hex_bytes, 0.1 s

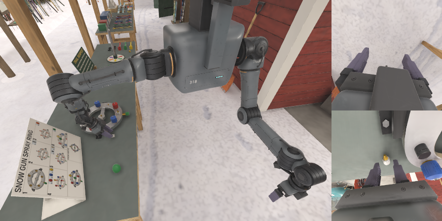R -386 792 633, 49 87 11, -23 0 97, 36. L 509 784 253, 0 100 0, -96 0 -28, 94. Base. Camera 832, -2 69 73, 100 3 0

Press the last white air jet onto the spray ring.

82480183E8008008009E3800800800800800800000800800800
